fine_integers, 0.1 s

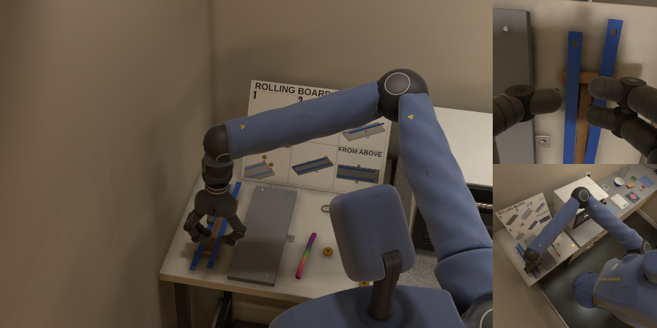R 690 241 57, 0 6 -100, 33 94 5, 22, tips 0 -23 159, 15 21 160, -15 21 160. Base. Camera -790 327 1527, 77 -9 -63, -12 -99 0
69045,24111,5689,-5170,-30865,-885,2203,0,-2309,15858,1517,2149,15983,-1517,2139,16025,0,0,0

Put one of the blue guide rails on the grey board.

74083,22487,5733,-5183,-30946,-514,2192,0,-2328,15864,1517,2160,15975,-1517,2150,16017,-2,8,-2
